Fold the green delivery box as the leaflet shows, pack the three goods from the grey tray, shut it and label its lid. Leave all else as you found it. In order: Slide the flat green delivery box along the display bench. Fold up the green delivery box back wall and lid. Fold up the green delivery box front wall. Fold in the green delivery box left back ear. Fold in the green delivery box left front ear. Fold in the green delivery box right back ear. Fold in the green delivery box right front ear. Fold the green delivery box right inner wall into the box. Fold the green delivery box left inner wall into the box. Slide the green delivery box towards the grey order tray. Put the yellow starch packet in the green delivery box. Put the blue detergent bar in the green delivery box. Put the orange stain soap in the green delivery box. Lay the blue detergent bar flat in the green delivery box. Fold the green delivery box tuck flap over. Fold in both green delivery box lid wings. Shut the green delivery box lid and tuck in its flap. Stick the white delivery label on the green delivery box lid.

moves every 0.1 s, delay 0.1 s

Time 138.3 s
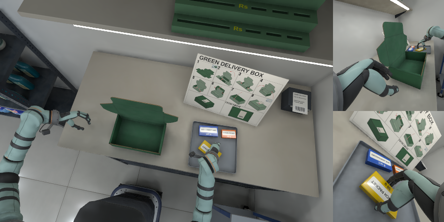C570 R561747284501600500566500575056t513505604i518575605m503575605e538732198 L410718311549579464428515433027t512481605i518441605m503441605e339710250

Rt500502500i500499500m500499500
Rt500507500i500497500m500499500
Rt500511500i500494500m500498500
Rt500513500i500493500m500497500
Ri500492500m500495499
R500499499
R500500499
hold
R500500499
R500501499
hold
R500501499
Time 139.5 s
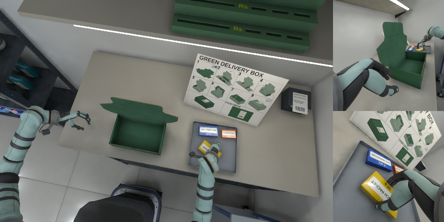C570 R561747284501600500566500575053t513507605i518573605m503574605e538732198 L410718311549579464428515433027t512481605i518441605m503441605e339710250

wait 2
R500500499
R500499499
R500495499
R500488499
R500472499
R500458500
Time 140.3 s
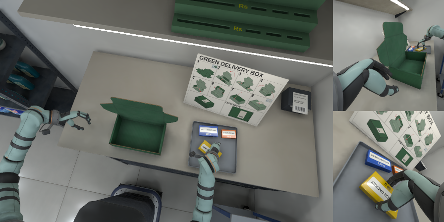C570 R561745284500600500566500576053t513507605i518573605m503573605e538732199 L410718311549579464428515433027t512481605i518441605m503441605e339710250

R500453505
R501456509
R501473507
R501490502
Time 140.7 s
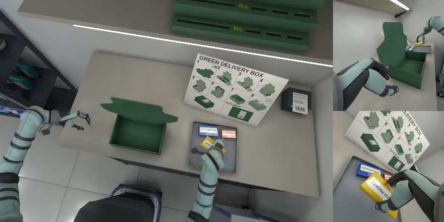C570 R561727286500600500566500576053t513507605i518573605m503573605e537728210 L410718311549579464428515433027t512481605i518441605m503441605e339710250

hold
Rt502512499m500496500
R496498498
R477496496500496500500e492505500
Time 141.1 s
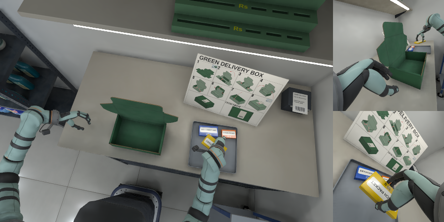C570 R561725287500600500566500575053t513507605i518573605m503573605e537727212 L410718311549579464428515433027t512481605i518441605m503441605e338710250

R456495494500492500500
R447494493500490500500
R446493493500490500500
R446493493500490501500e469509507
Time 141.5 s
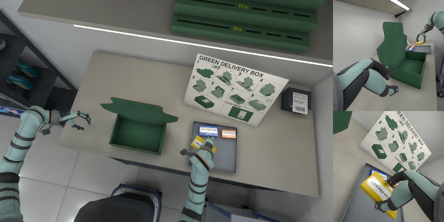C570 R546724285501600500558500582053t514507605i518573605m503573605e530731213 L410718311549579464428515433027t512481605i518441605m503441605e339710250

R446494493500489501500e479505505
R447494497500489500500t499512499e491500505
R448495502499490500500e498495509
R451498512499490501500e499492515
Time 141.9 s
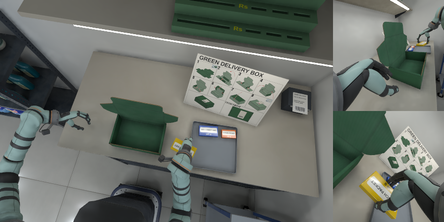C570 R522721283501600501544499590053t514507605i518573605m503573605e520734215 L410718311549579464428515433027t512481605i518441605m503441605e338710250

R453500522500490501500e497490520
R453500526500489501500e495487523
R453501526500489501500e494485523
R453504524500491501500e497484522
